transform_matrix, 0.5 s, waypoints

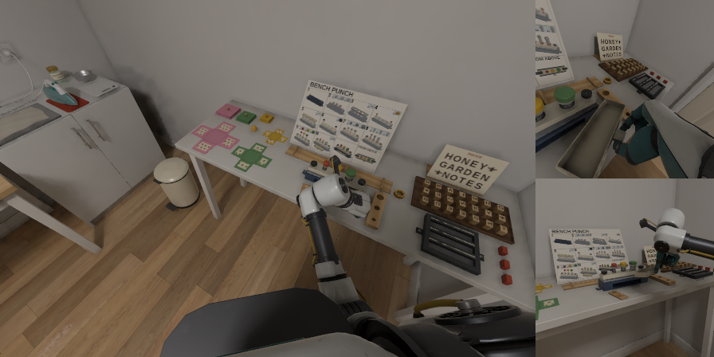R 410 -363 892, 30 -11 -95, -27 -96 3, 7, tips 18 30 124, 18 59 125, 6 45 62, -10 43 56, -22 42 51. Base. Camera 69 -16 1517, 63 -11 -77, -17 -99 0
matrix: 0.916 -0.272 0.296 0.410 -0.249 -0.962 -0.113 -0.363 0.315 0.029 -0.949 0.892; gripper: 0.007; thumb: 0.018 0.030 0.124; index: 0.018 0.059 0.125; middle: 0.006 0.045 0.062; ring: -0.010 0.043 0.056; little: -0.022 0.042 0.051
base: 0.000 0.000 0.000

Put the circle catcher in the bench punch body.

matrix: 0.768 -0.608 0.201 0.481 -0.570 -0.792 -0.218 -0.317 0.292 0.053 -0.955 0.857; gripper: 0.000; thumb: 0.020 0.053 0.117; index: 0.020 0.038 0.116; little: -0.021 0.041 0.052
base: 0.000 0.001 0.000
